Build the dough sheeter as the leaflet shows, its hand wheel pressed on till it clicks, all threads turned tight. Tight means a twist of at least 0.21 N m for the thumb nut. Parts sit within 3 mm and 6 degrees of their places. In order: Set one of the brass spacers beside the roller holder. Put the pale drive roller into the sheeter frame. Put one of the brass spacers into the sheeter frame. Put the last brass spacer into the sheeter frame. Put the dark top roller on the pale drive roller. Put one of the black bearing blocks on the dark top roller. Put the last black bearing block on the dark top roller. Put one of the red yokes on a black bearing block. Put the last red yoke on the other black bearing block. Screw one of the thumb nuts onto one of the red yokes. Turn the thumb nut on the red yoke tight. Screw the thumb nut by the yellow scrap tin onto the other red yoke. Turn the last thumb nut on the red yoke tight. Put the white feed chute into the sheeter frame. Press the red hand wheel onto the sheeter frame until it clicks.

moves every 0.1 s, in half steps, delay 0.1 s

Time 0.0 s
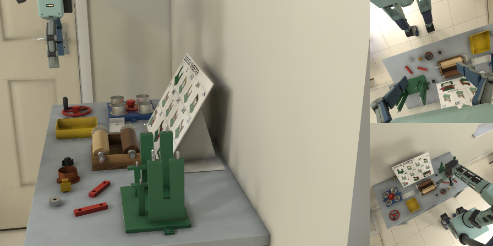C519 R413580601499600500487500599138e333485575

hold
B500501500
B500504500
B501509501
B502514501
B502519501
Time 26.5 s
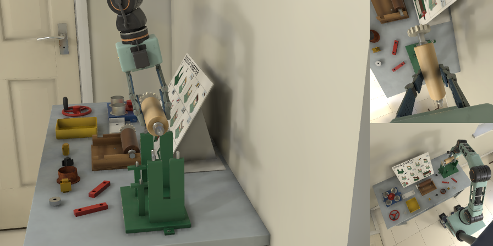C519 R481605556519598504597481516048e388504571

R506524498
R500512500
hold
hold
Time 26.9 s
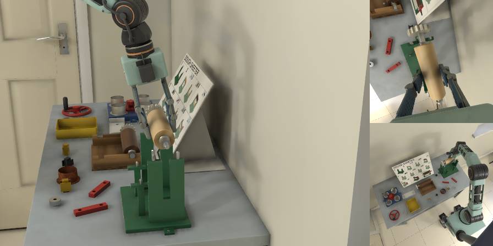C519 R483610555520598504597480516048e390506571

hold
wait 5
R498510501
R498524501
R501534502
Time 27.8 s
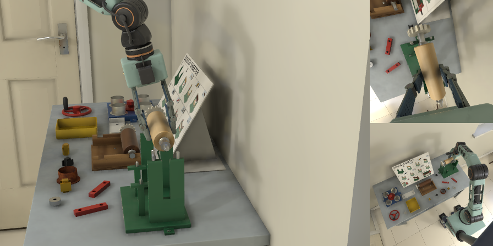C519 R482613555520598504597480516048e391506571

R501530502
R500522500
R498518501
R500520500
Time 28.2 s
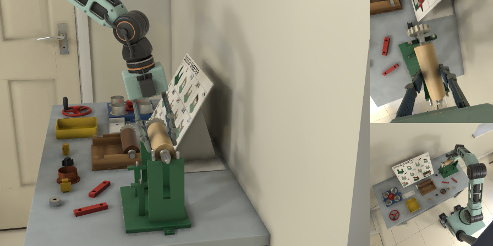C519 R483620556520598504597480516048e393509571

R498528501
R497540499
R497550499
R500554500
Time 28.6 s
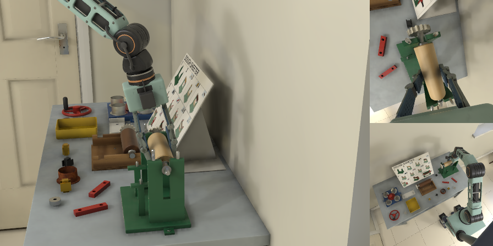C519 R482629555520598504597480516048e397512570

R500552500500498500500
R498548501
R498542501
R499530503
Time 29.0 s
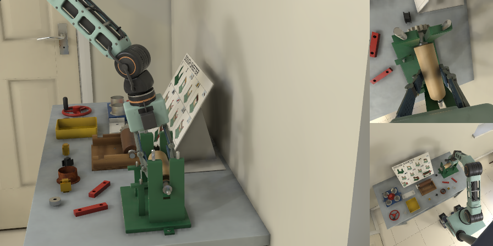C519 R483640555520598504596480517048e401517569

R498516501
R500504500
hold
hold
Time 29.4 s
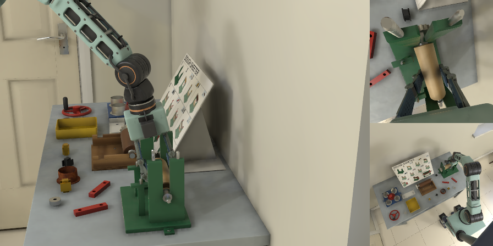C519 R483643556520598504596480517048e402519568

hold
R500500500500500500515
hold
hold
hold
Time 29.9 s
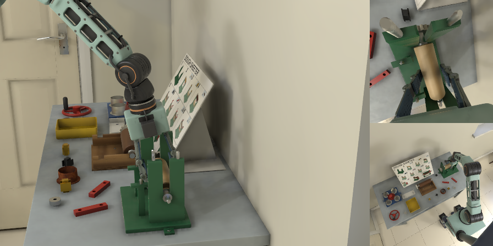C519 R483643556520598504596480517064e402519568

hold
R498500501
R498492501
R500476500
R500454500
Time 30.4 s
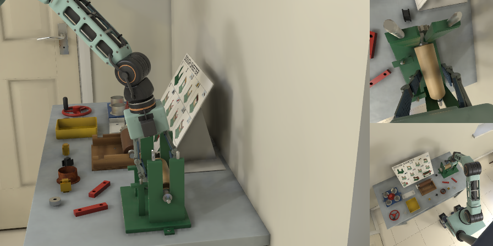C519 R483641556520598504596480517064e401517569

R500432500
R500418500
R498416501
R496416499500498500500
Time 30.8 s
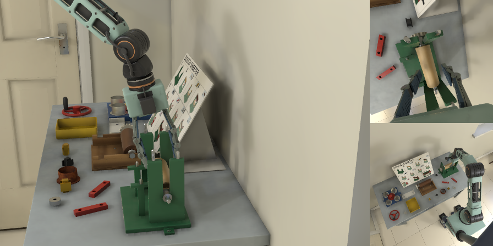C519 R482624556520598504596479517064e395510570

R490416501498492501500
R468436510496478501476
R436472525494456502500
R416498531491440505500
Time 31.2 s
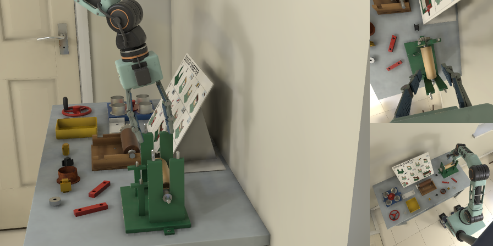C519 R475611558519598505592480534056e385502571

R409506531491436505500
R412512533491436505500
R411518531491436505500
R411528531491436505500
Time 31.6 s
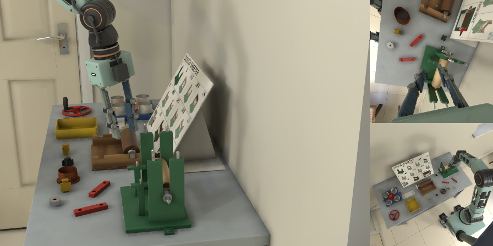C519 R456614565514599506565486574040e374495571

R410538533491436505500
R414548532491438505500
R414558532491438505500
R414566532491438505500
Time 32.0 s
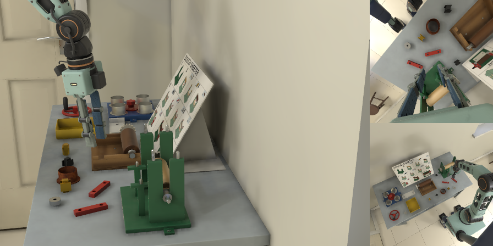C519 R436624572509599505524493597040e368492571

R414570532491438505500
R421568530491444505500
R436558523492456502500
R457548516496470501500
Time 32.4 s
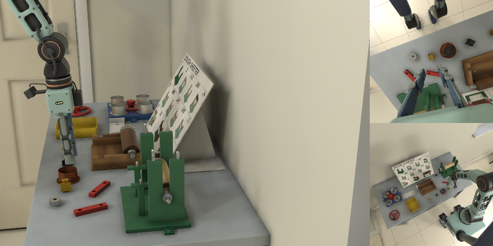C519 R419638577506600501483500598040e370493573

R481536506499486503500
R494526502501496502500
R500512500
R500504500
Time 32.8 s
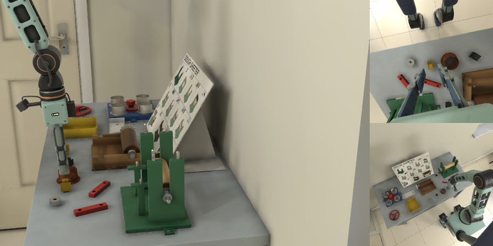C519 R416644578505600501476500597040e374495573

hold
hold
hold
R499512498
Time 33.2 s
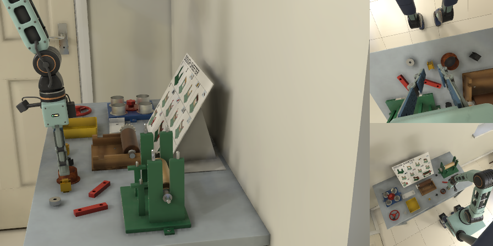C519 R416644578505600501476500597040e375495573

R499528496
R499538498
R500538500
R500532500
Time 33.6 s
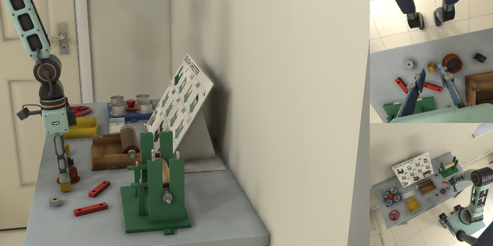C519 R416651578505600501476500597040e382499573

R500524500500500500460
R500512500
R500504500
hold
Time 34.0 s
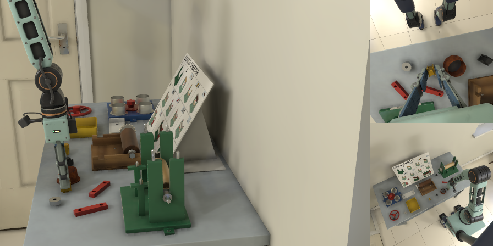C519 R416655578505600501476500597021e385501574

hold
hold
R500498500
R500484500
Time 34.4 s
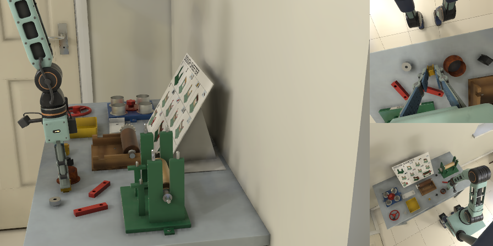C519 R416654578505600501476500597020e385501574

R500464500
R503438497
R510418493e427460482
R527406481
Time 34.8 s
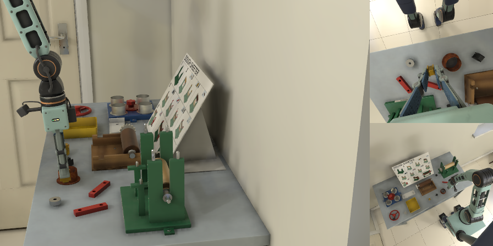C519 R417642577505600501476500597020e373494572

R547404468
R562420459500502500500
R576438450
R587448445500504500500
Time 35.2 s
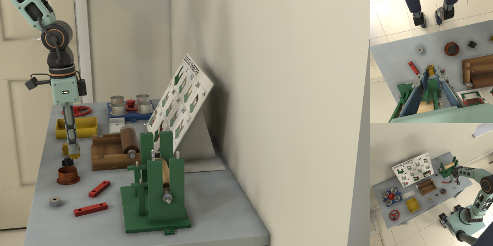C519 R430624569505600501477500597020e366491568

R590454442
R590458440
R588458440497502499500
R589458442497504499500
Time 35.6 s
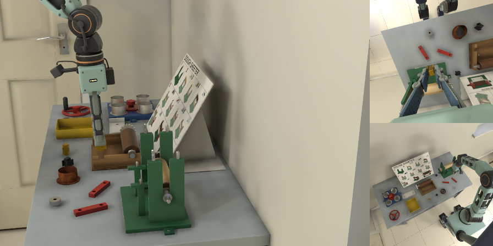C519 R449615557504600501479500598020e374496563

R590456442499504498500
R590456442499504498500
R589458442
R589456442499502498500
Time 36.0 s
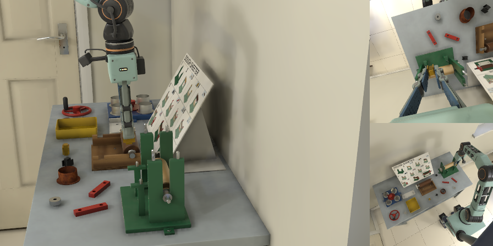C519 R469605544504600501481500598020e385504558

R585460445499504498500
R569476455
R552494466
R532510481
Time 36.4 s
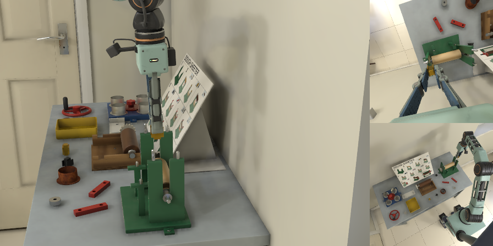C519 R484600534504600501483499598020e397516553

R513518494
R504514499
hold
R499502498
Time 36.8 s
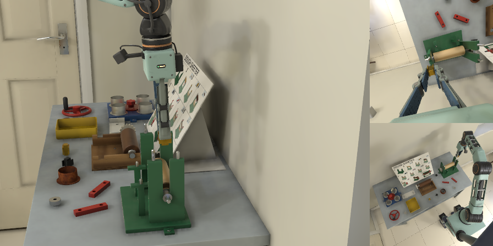C519 R486603533505600501483500598020e398518553

hold
hold
hold
R501514502500502500500
R501528502
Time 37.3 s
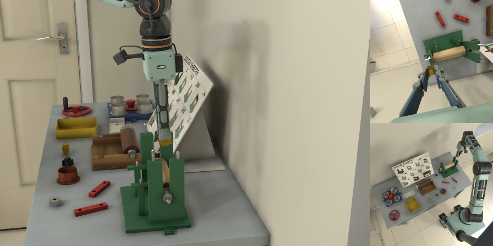C519 R486604533505600501483500599020e399518553

R503536501
R502534499
R500528500
R500522500
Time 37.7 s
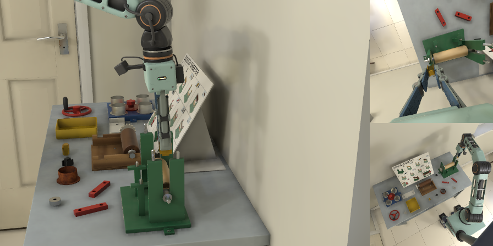C519 R486611534505600501483500599020e400520552

R500518500
R500518500
R500528500
R500540500
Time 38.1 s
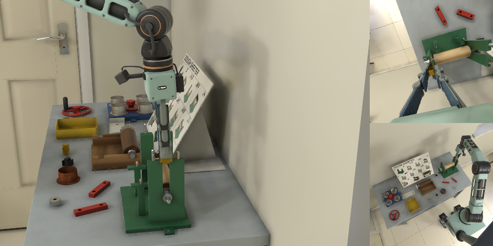C519 R486616534505600501484500599020e401522552

R501548502
R501552502
R498550501
R498542501
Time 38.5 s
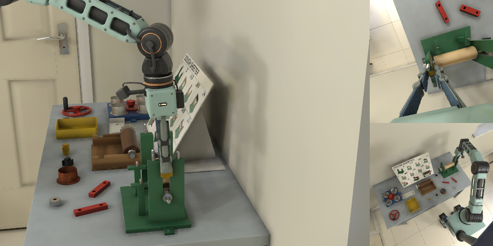C519 R486627534505600501484500599020e403525551

R501530502
R501520502
R501510502
hold
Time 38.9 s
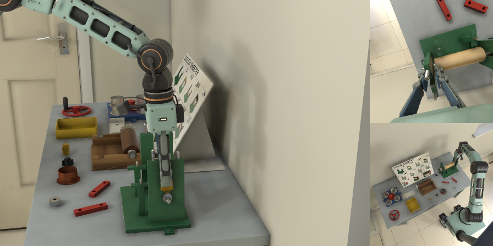C519 R486633534505600501484500599020e405527551

hold
R498500501500500500512
hold
R500500500
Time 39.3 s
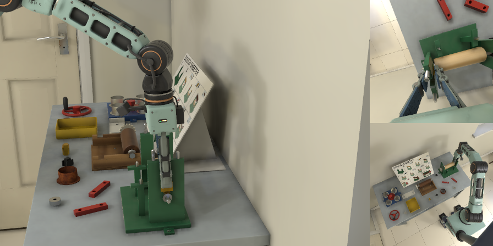C519 R486633534505600501484500599026e404527551

hold
R500498500
R500482500
R500462500
